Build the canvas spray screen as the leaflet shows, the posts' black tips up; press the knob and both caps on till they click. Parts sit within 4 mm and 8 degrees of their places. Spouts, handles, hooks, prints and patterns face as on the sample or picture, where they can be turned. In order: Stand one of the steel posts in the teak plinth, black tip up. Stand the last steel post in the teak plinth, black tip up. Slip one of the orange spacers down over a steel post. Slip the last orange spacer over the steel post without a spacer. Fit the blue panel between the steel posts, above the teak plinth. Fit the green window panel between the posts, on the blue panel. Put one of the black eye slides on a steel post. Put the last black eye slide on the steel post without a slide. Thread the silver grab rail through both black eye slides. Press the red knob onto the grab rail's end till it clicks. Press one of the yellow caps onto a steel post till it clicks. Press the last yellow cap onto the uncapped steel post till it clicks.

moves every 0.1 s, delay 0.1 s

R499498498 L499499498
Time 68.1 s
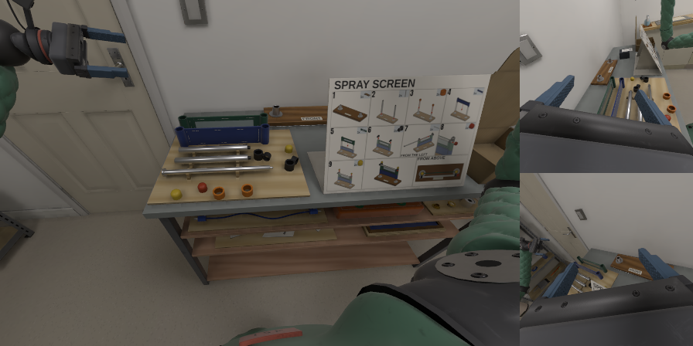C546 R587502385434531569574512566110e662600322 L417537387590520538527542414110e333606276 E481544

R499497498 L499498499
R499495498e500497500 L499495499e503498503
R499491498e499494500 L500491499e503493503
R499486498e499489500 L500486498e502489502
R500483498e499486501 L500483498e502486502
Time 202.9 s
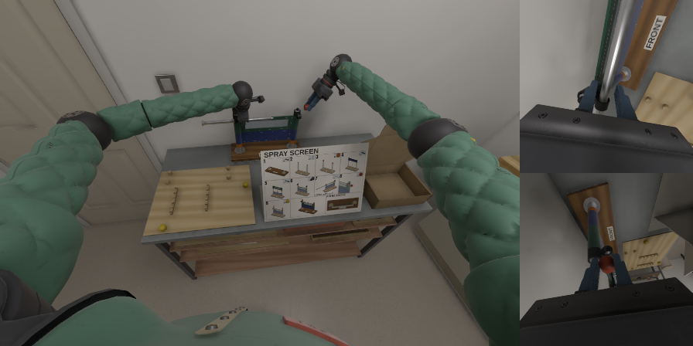C550 R559629464450587495511500401026e614582341 L481642456495587549508550414031e380584355 E508548

hold
L501498498
L501498499500500500469
hold
hold
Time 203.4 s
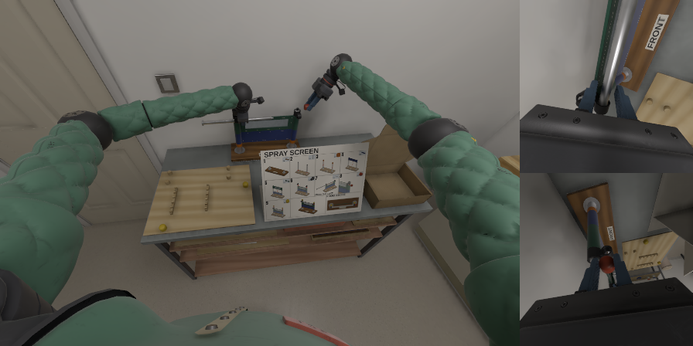C550 R559629464450587495511500401026e614582341 L480642457495587550509550414031e380584355 E508548

hold
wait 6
L500497498
hold
hold
hold
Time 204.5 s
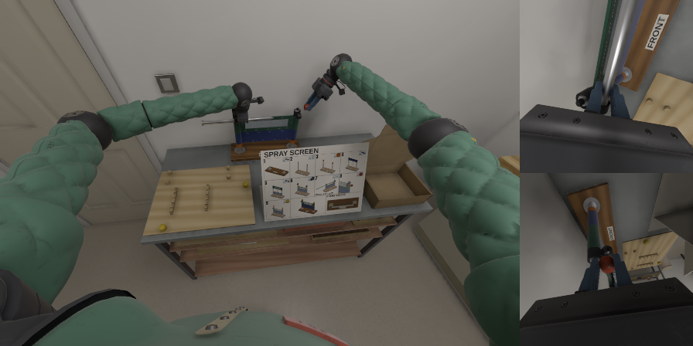C550 R559629464450587495511500401026e614582341 L480642457495587550509550414016e380584355 E508548

R500505498 L508497499
R500512497 L517497500
R499522497 L528498501500500500500
R499526497 L535498502e536504515
R497524496 L538497502500500499500e539503516
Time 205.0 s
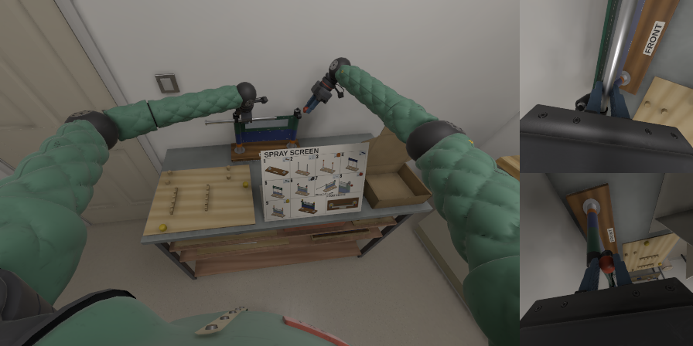C550 R559635464450587495511500401026e613586341 L488642458496587549509550414016e388585358 E508548

R496514497 L538496502e538504514
R494505497 L537497502e540507513
R494500497 L536497502501500499500e539505512
R496498497 L530497502
L524497501
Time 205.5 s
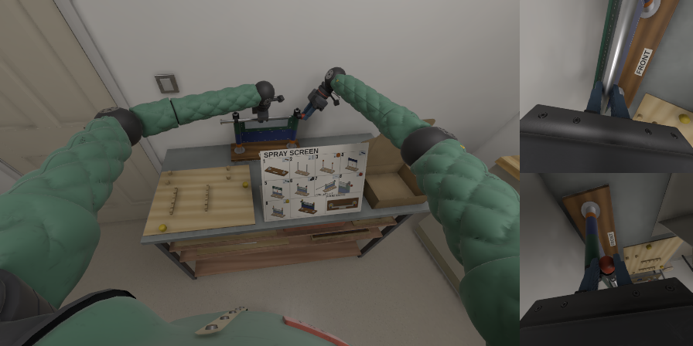C550 R556642463450587495511500401026e612588340 L504642459496587549509549414016e399586363 E508548

L517498500
L513499500
L509499499500500500500
L507500499
L506499499
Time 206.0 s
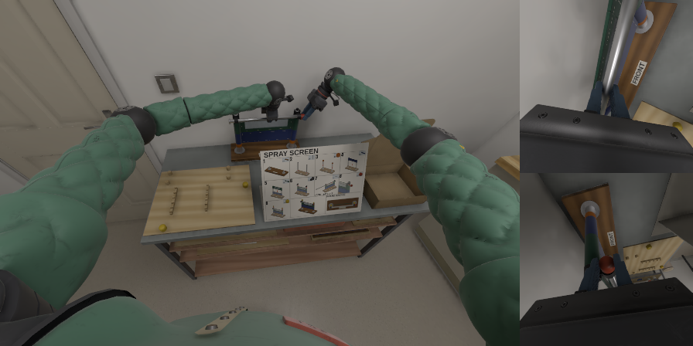C550 R556642463450587495511500401026e612588340 L513642460496587550509550414016e407586365 E508548

L506499499
hold
hold
hold
R497498498 L504498499
R496498498 L506498499
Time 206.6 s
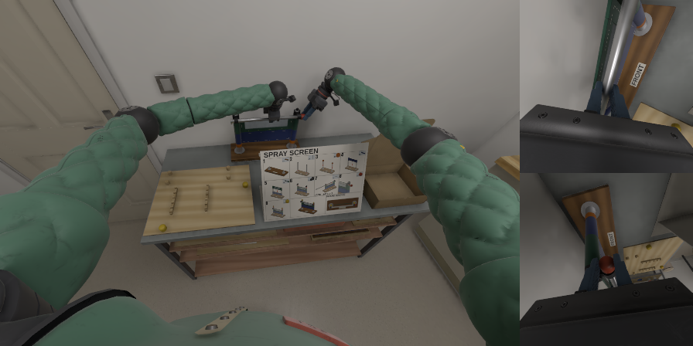C550 R556642463450587495511500401026e612588340 L515642460495587550509550414016e409586365 E508548

R494498498500500500500 L509498499
R492498497 L510498499e518501504
R490497497 L511498499
R488497497 L512498499
L512498498
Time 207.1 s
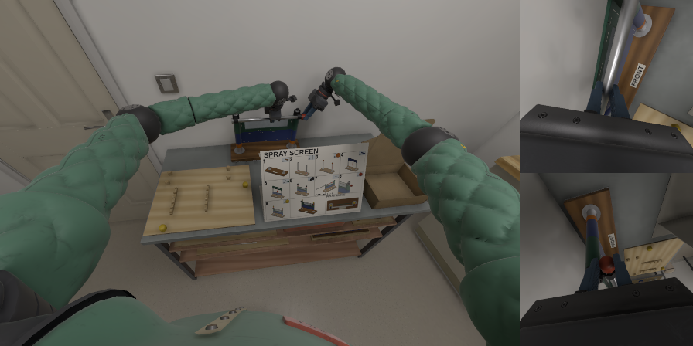C550 R557642463452588495510500400026e612588340 L516642460495587549509550414016e411586366 E508548

R486498496
R485498496
hold
hold
R482497496 L513498498
R480497496 L514498499
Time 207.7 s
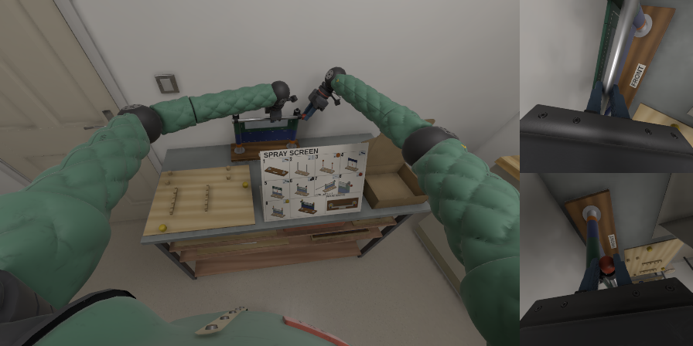C550 R558642463452588495510500400026e612587340 L517642460494587549509550414016e411586366 E508548

L515498499
R480498496
hold
hold
hold
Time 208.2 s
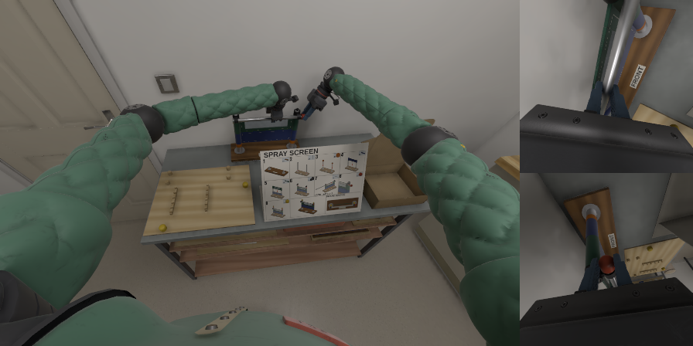C550 R556642463453588495510500400026e612587341 L518642461493587549509550414016e413586366 E508548

R484499496 L512497498
R482499496 L514497498
hold
hold
R484499497 L511497497
R487499497 L508497497
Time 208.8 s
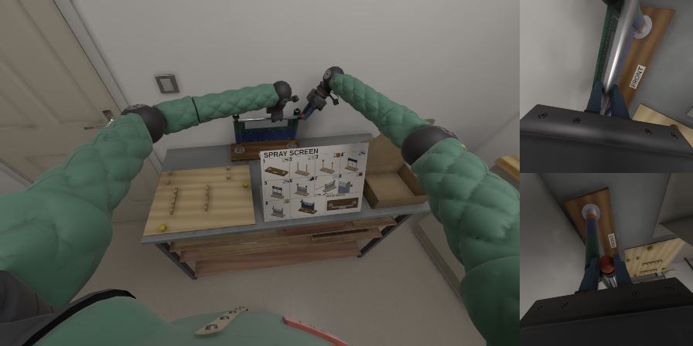C550 R556642463453588495509500400026e612587341 L518642461493587549509550414016e413586367 E508548

R490499497 L505497497
R494499497 L503497497
R497499498 L501497497
R500499498 L498497497
R501499498
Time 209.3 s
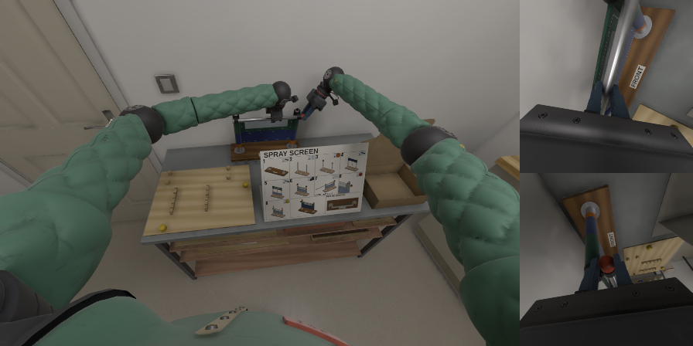C550 R555642463452587495510500401026e611588341 L518642460494587550509550414016e412586366 E508548

hold
hold
R500498499
R499498500500500500510 L499498499500500500516
R499499500500500500508
L500498499
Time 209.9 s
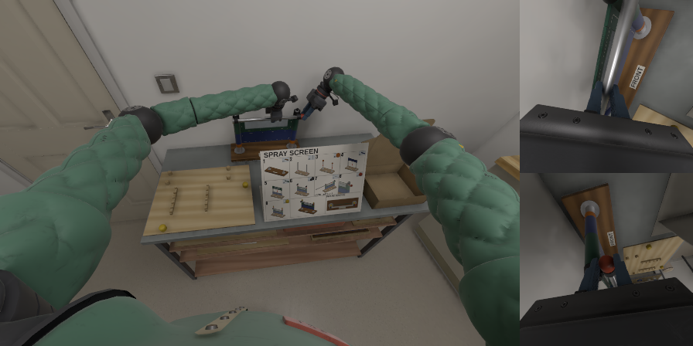C550 R555642463451587494511500401027e611588341 L517642460495587550509550414020e411587366 E508548

hold
hold
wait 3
R499497498 L498498499
hold
hold
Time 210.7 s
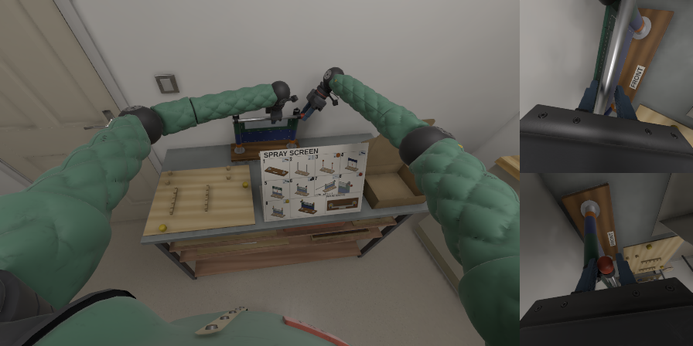C550 R555642463451587494511500401034e611588341 L517642460495587550509550414031e411587366 E508548

hold
R502493498 L500494496
R505488499 L500488492500501500500e505496502
R511479499 L500479486500502501500
R516472499 L498474480499505501500
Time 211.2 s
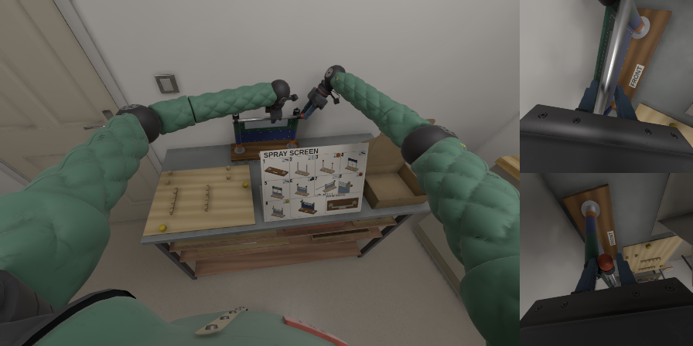C550 R557638463451587494511499401034e612586340 L517638458495587550508550414031e409584366 E508548

R527467498 L493479475498510503500
R537468496 L486487473496515504513e481494496
R546474494 L481495472496518505500e476495494
R548481492 L479499472495519505500e476497493
R552488490 L477503472495520506500e474498491
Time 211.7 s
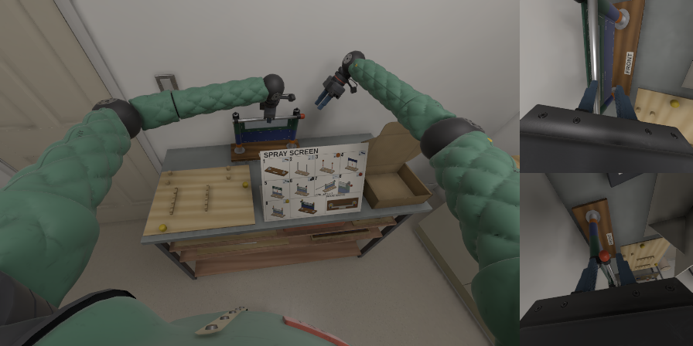C550 R574625463451587494511500401034e620580339 L511632446501589546485546412031e399580364 E508548

R551491490 L478503473495519505500
R550493490 L478504473495519505500
R547495490 L476505473495519505500
R537496492 L475506473496519505500
R524496494 L476506473496519505500e480498490
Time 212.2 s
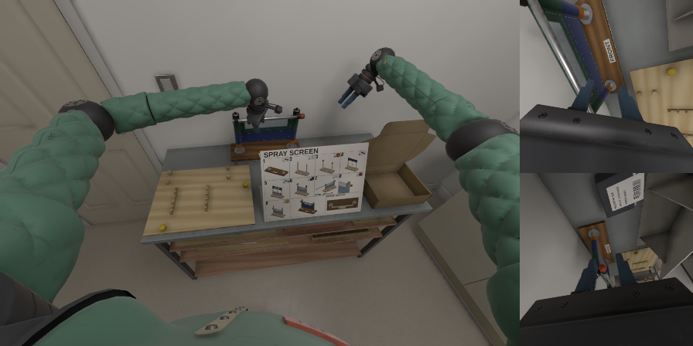C550 R601622458451587494510499401034e632577332 L498635432507593537449535421044e379578356 E508548

R510497497 L476506474495519505500e482496491
L475506475495519506500
L475508474495518506500
L476507474496518505500
L477506474495519505500
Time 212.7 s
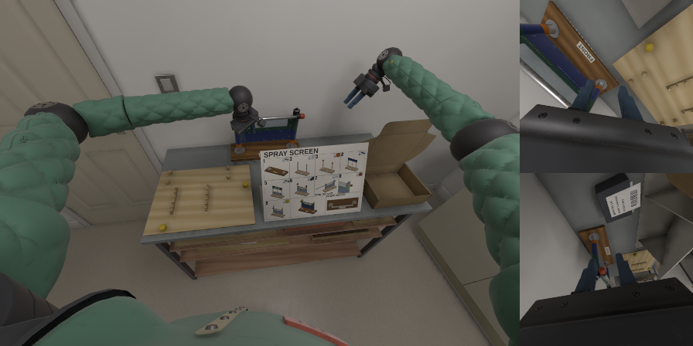C550 R604622458451587494511499401034e633577332 L487639420508596528425524438044e369576351 E508548

L475507474495519505500
L475507474495519505500e485496490
R500498498 L476508474496519505500
L476507475496519506500
L476508473495519506500
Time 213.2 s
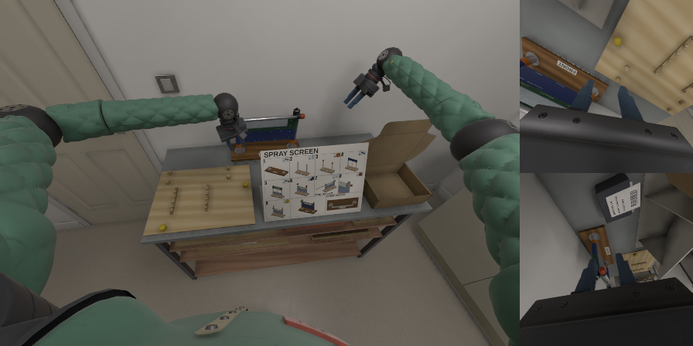C550 R604622458451587494511499401034e633576332 L475643408508598518407513466044e358573344 E508548

L476507474495518506500
L475507474496518505500
L475507475496519505500
L475508475495519505500e490498491
L475508474495519506500e491497492
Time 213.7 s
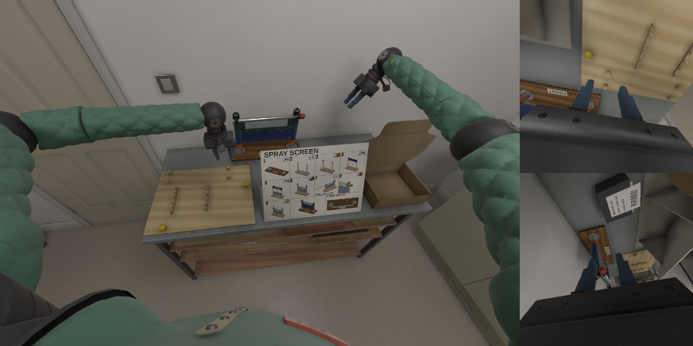C549 R604622458451587494511499401034e633576332 L461649394502600508400502502044e347572335 E508548

L476508475496518506500e493498493
L477509475496519506500e492500492
L476509475495519505500e493500492
L475510474495519505500
L475510475496519506500
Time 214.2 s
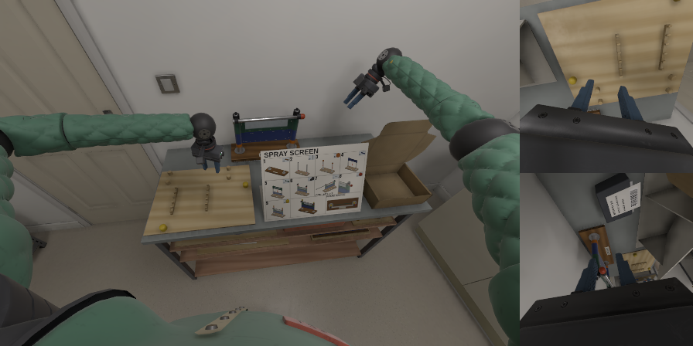C549 R604622458451587494511499401034e633576333 L449654383495600501405494532044e342570329 E508548

L477510475496519506500
L476509476496518506500
L476509476495518505500
L475510476495519506500
L475510476496519506500
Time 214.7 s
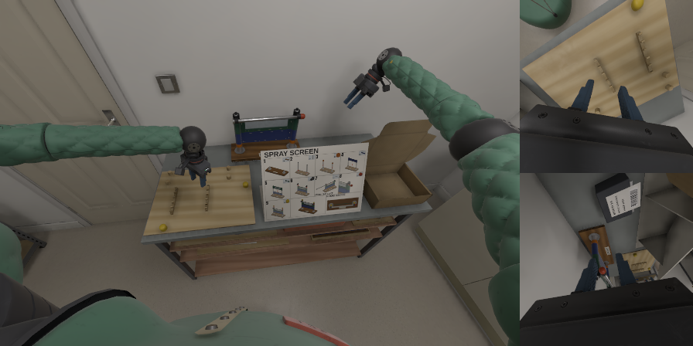C549 R604622458451587494511499401034e633576333 L437659371485599497422490561044e335570321 E508548

L475510477496519505500e493498491
L475510477496519505500
L475510477496519506500
L476511477495518506500
L476511477495519506500
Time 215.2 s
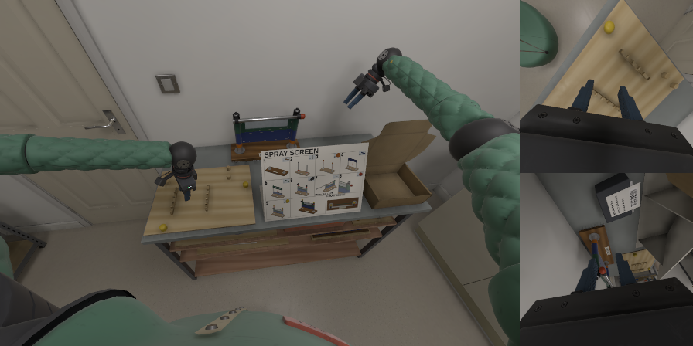C549 R604622458451587494511499401034e633576333 L424665360474597497448489585044e329569314 E508548

L476511479496519505500
L476512479496519505500
L475513478496519506500
L476513479496518506500
L476515479496519506500e495499492
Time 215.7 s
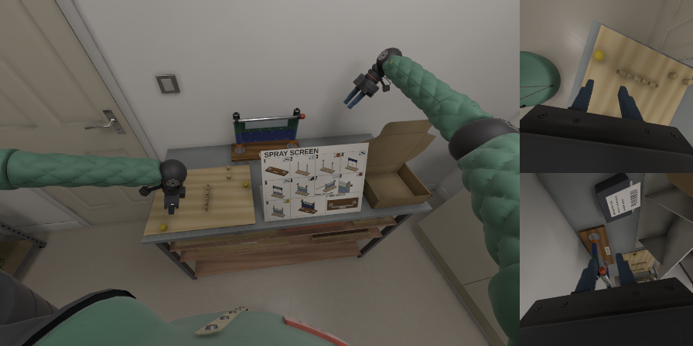C549 R604622458451587494511499401034e633577333 L411672350465594500480492598044e324569305 E508548

L478517482496519505500
L479519485496519505500
L482521487496517505500
L487519492497512504500
L493514496499506502500
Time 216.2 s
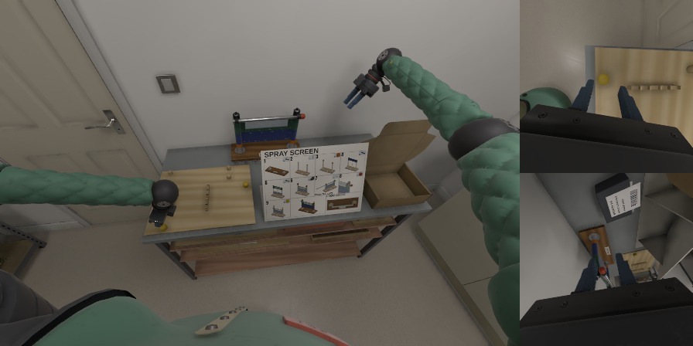C549 R604622459451587494511499401034e633576334 L400682342458590506512499599044e321570299 E508548

L498507498500502501500
hold
hold
L501498499500500500500
L500499499
L499506499
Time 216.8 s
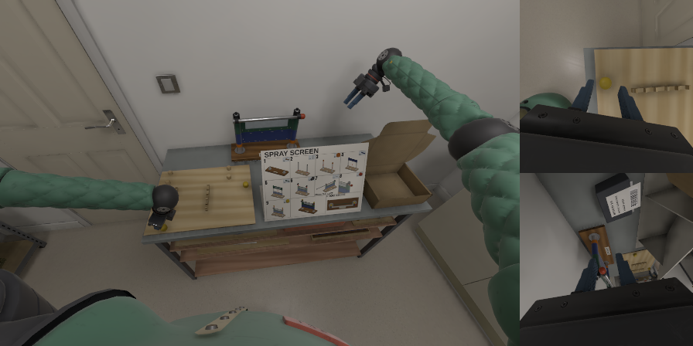C549 R604622459451587494511499401034e633576333 L399685342457590507515500599044e321571299 E508548

L498514499
L497522500
L496525501
L496523500
L496518499
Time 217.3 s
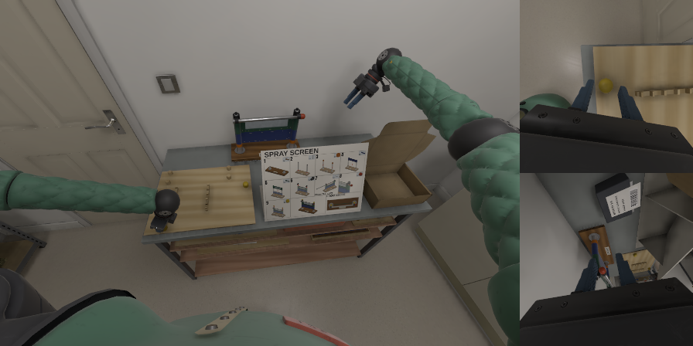C549 R604622459451587494511499401034e633576334 L397695343457590507515500599044e323575302 E508548

L498508499e506504509
Le505500509
hold
L501498499500501500460
L501499499500500500460
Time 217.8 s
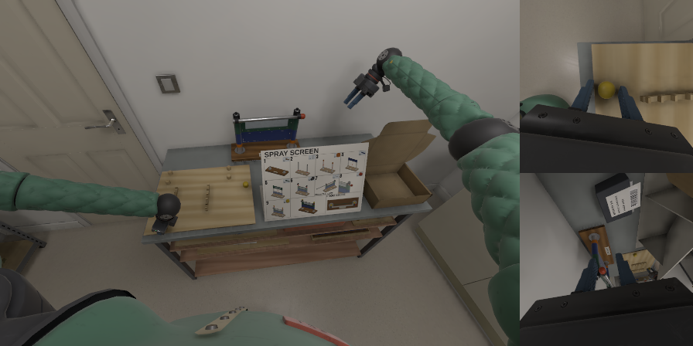C549 R604622458451587494511499401034e633576333 L396699343457590507515500599044e324575303 E508548

L501499499500500500460
L500498499500500500466
hold
hold
hold
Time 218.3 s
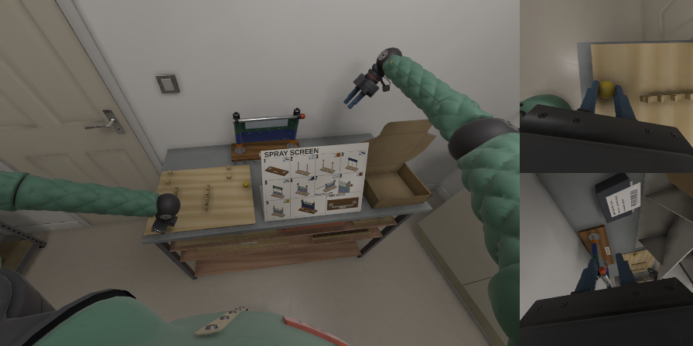C549 R604621459451587494511499401034e633576333 L396699343457590507516500599028e324575303 E508548

L501499499
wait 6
L501499499
hold
hold
L501493499
L502485500500501500500
L506472508500504500500
L511461517500508500500
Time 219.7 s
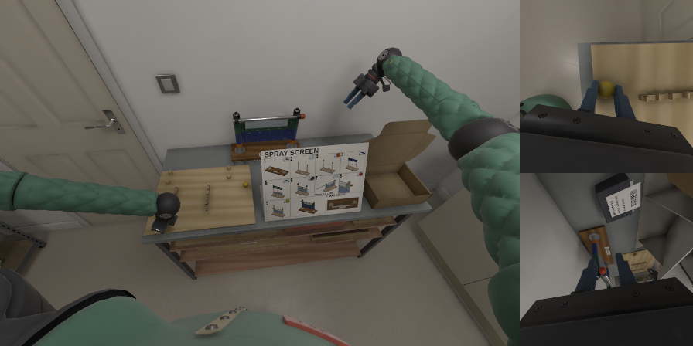C549 R604622459451587494511499401034e633576333 L396697343457590507516500599028e323574302 E508548

L518456527500511500500
L522458533500513500500
L525461537500514501500e513489526
L526463538500513501500e515488529
L526464540501513500500e516489528
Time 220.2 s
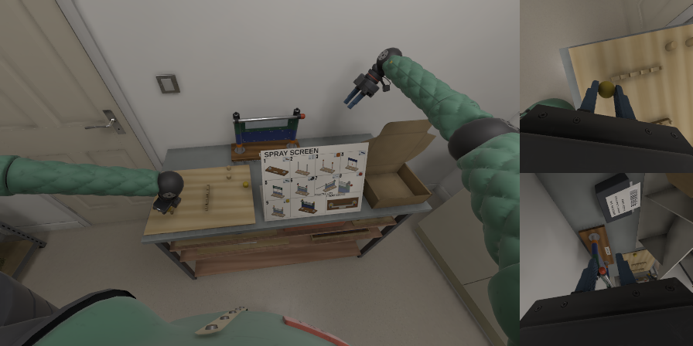C549 R604622459451587494511499401034e633576334 L405677357459590515535500594028e324569306 E508548

L527465540501513500500
L527465540500513500500
L528465540500513500500
L528465541500514500500
L527467540501514500500e522487529
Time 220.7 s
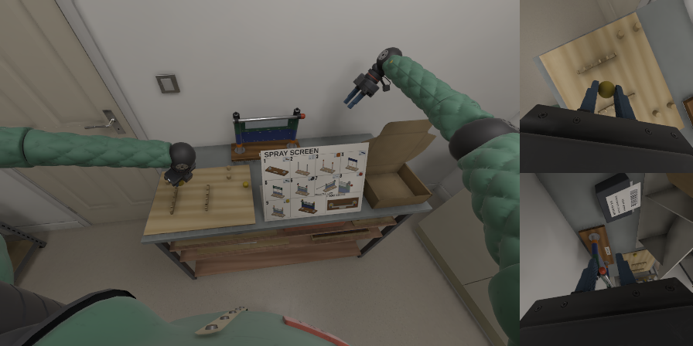C549 R604621458451587494511499401034e633576333 L418660378464590524555501583028e331563317 E508548

L527467540501513500500e521485528
L528465540501513499500e522486527
L527466539500513500500e523488527
L527464540500513500500e523486526
Re482501510 L527463540501513500500
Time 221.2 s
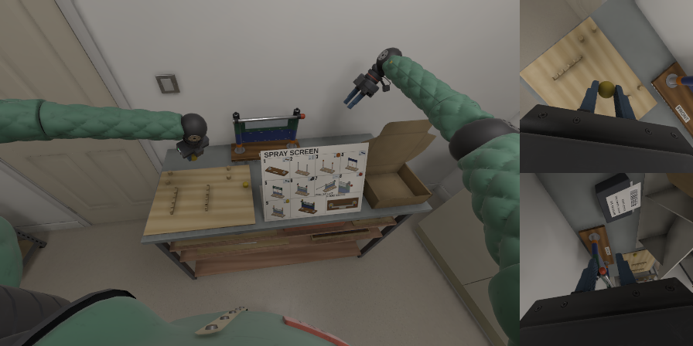C549 R604622458451587494511499401034e633576333 L432644398470590532573500568028e339556328 E508548

L526463539501514500500
L526466539500514500500
L528468541500513500500e528486526
L530473544500513500500
L531477545501513500500
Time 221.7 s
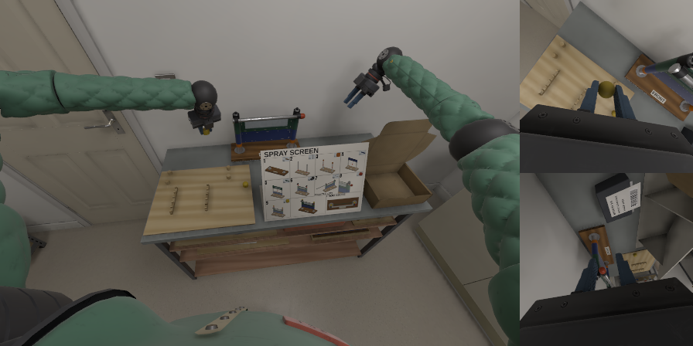C549 R604621458451587494511499401034e633577333 L447625422479590538588500547028e352546340 E508548

L532482546501513499500
L532487545501513499500e537498528
L533492546501514500500
L533497546501514500500
L530509543501513500500
